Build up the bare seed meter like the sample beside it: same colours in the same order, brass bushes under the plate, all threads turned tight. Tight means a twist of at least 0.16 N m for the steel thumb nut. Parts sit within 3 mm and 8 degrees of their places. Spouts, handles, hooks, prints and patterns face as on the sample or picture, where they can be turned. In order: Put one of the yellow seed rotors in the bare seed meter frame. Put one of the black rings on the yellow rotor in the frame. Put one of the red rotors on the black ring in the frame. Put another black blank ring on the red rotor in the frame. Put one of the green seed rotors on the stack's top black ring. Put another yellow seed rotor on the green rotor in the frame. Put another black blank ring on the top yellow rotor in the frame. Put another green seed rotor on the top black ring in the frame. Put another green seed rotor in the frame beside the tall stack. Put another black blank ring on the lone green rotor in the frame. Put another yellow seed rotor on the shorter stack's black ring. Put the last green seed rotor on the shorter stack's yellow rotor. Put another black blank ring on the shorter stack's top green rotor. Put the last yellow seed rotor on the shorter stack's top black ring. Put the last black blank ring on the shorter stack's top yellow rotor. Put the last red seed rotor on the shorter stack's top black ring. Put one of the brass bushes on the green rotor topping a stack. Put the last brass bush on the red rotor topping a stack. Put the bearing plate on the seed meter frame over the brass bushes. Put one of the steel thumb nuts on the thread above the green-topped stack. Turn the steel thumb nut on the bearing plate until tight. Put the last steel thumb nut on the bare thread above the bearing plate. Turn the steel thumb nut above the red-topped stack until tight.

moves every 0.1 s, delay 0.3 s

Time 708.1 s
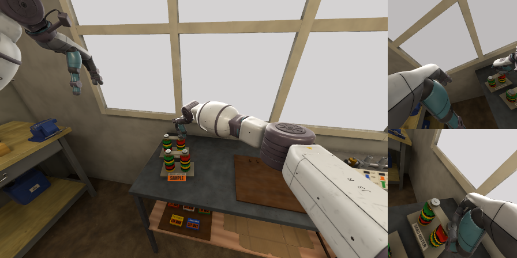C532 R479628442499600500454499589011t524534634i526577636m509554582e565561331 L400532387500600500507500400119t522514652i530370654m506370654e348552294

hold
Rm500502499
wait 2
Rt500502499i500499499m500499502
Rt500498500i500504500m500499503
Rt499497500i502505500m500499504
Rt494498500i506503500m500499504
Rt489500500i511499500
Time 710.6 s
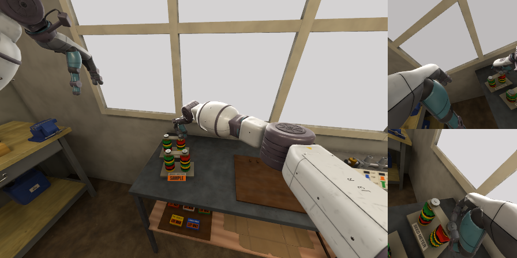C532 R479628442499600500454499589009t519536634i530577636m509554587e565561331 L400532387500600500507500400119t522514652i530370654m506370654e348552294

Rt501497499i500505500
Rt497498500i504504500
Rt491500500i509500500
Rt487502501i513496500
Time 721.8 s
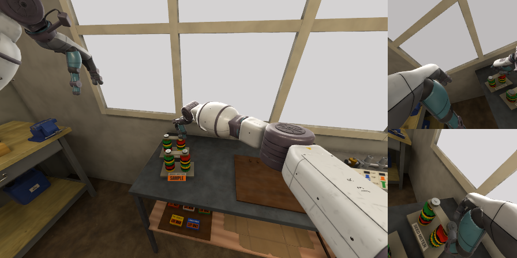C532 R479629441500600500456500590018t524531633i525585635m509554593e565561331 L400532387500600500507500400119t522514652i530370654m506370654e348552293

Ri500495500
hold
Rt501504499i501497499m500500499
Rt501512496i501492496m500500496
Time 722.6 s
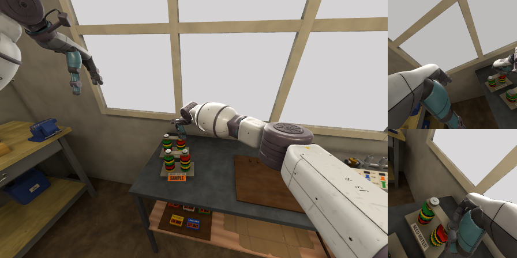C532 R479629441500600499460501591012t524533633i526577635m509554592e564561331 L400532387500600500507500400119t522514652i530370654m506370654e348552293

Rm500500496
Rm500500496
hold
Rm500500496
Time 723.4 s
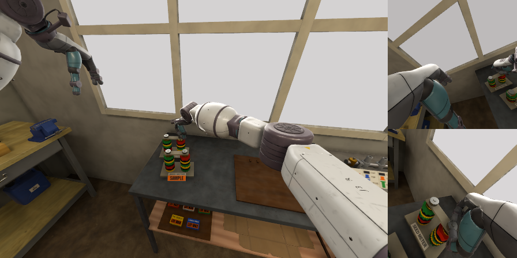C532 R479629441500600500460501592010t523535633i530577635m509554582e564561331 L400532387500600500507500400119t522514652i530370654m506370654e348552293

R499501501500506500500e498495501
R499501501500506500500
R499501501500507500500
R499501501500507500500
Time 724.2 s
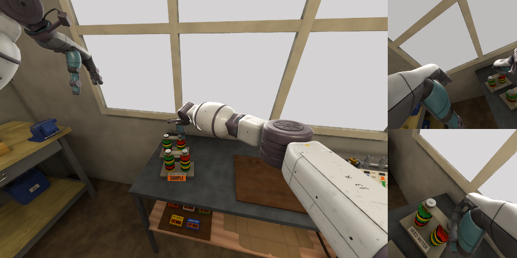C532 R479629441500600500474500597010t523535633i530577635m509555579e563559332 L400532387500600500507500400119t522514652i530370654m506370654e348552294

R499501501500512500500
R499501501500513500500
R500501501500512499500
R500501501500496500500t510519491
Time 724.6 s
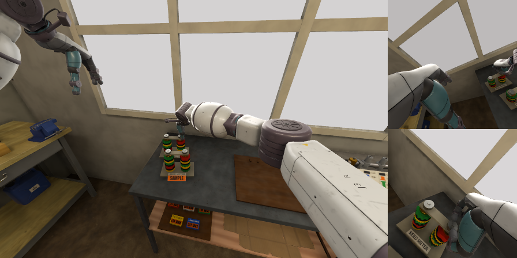C532 R479629441500600500485500599011t522535633i530577635m509556578e562558332 L400532387500600500507500400119t522514652i530370654m506370654e348552294

hold
hold
hold
hold
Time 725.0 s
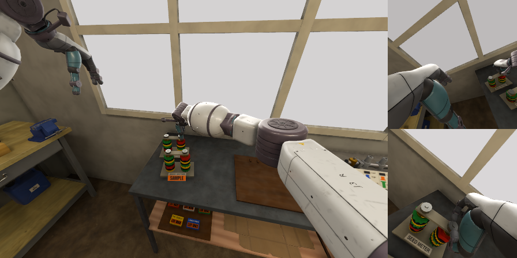C532 R479629441500600500493500600010t520536633i531577636m509556578e561558332 L400532387500600500507500400119t522514652i530370654m506370654e348552294

Rt505510496i499490495
Rt501500500i500499500
Rt500499500i500501500
hold
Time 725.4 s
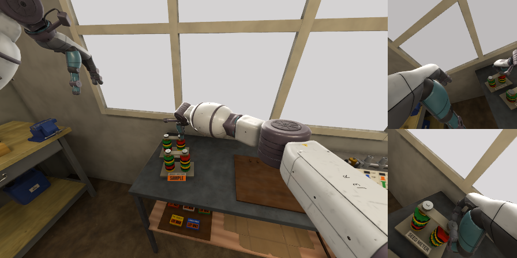C532 R479629441499600500488500599011t521536633i531577636m509556578e562559332 L400532387500600500507500400119t522514652i530370654m506370654e348552293

Rt500499500i500501500
Rt500498500i500501500
Rt501495500i500505500m500500501
Rt503491501i498509499m500499506
Rt504492501i497507500m500499507
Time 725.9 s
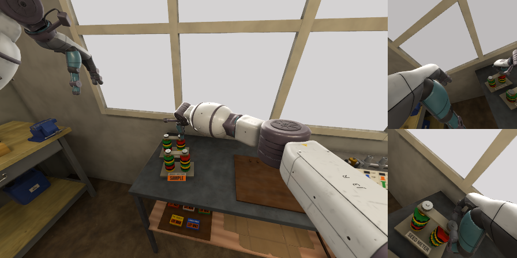C532 R479629441499600500489500599013t521534634i530579636m509556578e562559332 L400532387500600500507500400119t522514652i530370654m506370654e348552293

Rt502498500i496504500m500500507
Rt501503499i497501500m500500508
Rm500500507
Rm500499506
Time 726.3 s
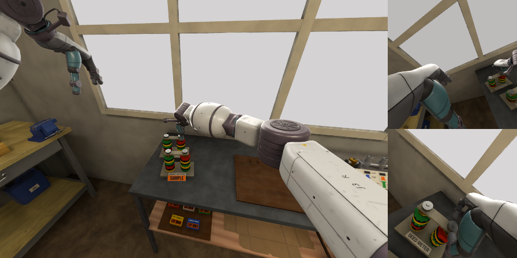C532 R479629441500600500489500599024t523526634i529586635m509555583e562559331 L400532387500600500507500400119t522514652i530370654m506370654e348552293

Ri499500500
hold
R500499500
R500491500
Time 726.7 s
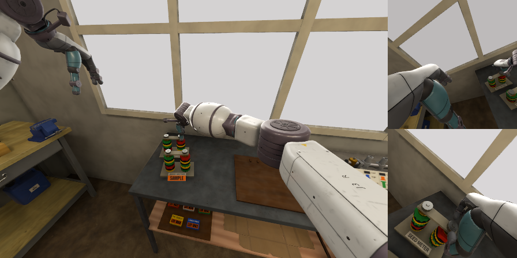C532 R479629441500600500489500599022t524528633i526587635m509555592e562559332 L400532387500600500507500400119t522514652i530370654m506370654e348552293

R502482499
R511473493e519482499
R522470485t500498500i500502500
R533472479t500495500i499505500
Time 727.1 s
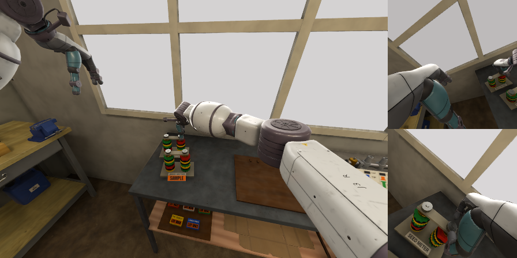C532 R479627441500600500489500599021t524529633i525587635m509554593e562558331 L400532387500600500507500400119t522514652i530370654m506370654e348552293

R540479475t499492505i498508505
R543484473t497492509i498509509e555488487
R543483473i498506508e553486485
R541485473e550488483
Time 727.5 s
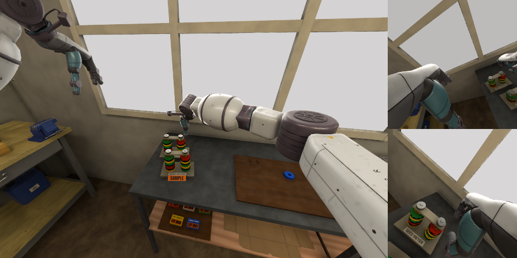C532 R486617436500600500489500599024t524527633i525589635m509554593e574552330 L400532387500600500507500400119t522514652i530370654m506370654e348552293

R540486474t499499502e546491482
R533488478t499499501
R525491484t501499501
R513497491
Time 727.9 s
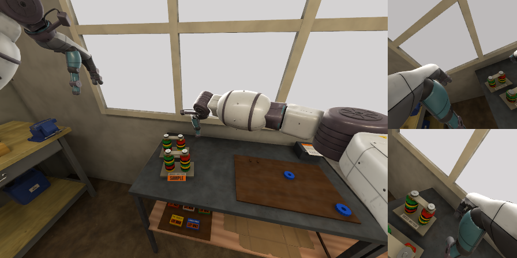C532 R505610424500600501489499599036t521519642i522598644m509554593e595547324 L400532387500600500507500400119t522514652i530370654m506370654e348552293

hold
hold
hold
hold
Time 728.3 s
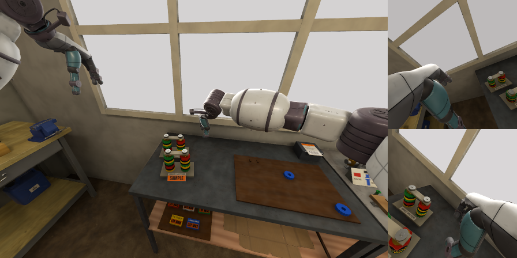C532 R513607418499600500489500599037t522518643i522598645m509554593e607545319 L400532387500600500507500400119t522514652i530370654m506370654e348552293

hold
hold
hold
hold
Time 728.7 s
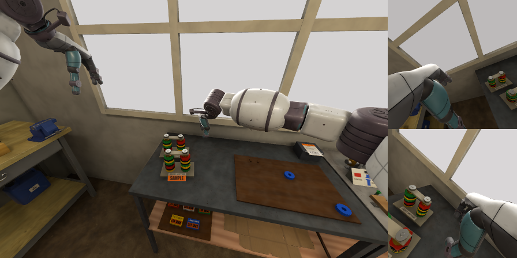C532 R513607418500600500489500599037t522518643i522598645m509554593e607545319 L400532387500600500507500400119t522514652i530370654m506370654e348552293

hold
hold
hold
hold
hold
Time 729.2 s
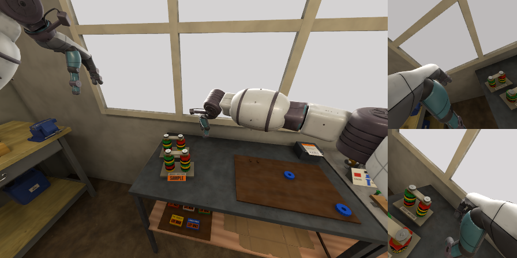C532 R513607418500600500489500599037t522518643i522598645m509554593e607545319 L400532387500600500507500400119t522514652i530370654m506370654e348552293

hold
hold
hold
hold
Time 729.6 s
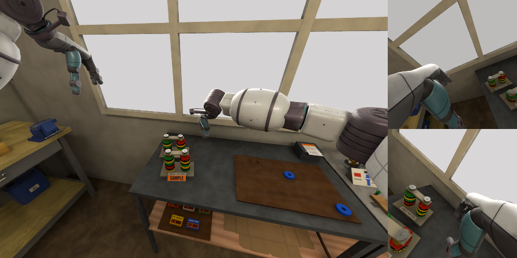C532 R513607418500600500489500599037t522518643i522598645m509554593e607545319 L400532387500600500507500400119t522514652i530370654m506370654e348552293

hold
hold
hold
hold
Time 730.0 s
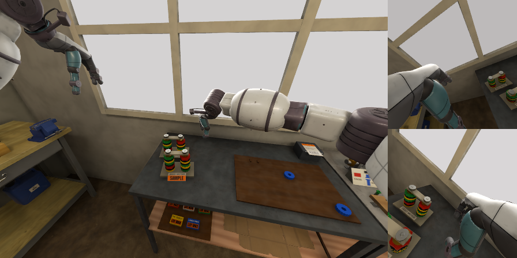C532 R513607418500600500489500599037t522518643i522598645m509554593e607545319 L400532387500600500507500400119t522514652i530370654m506370654e348552293

done
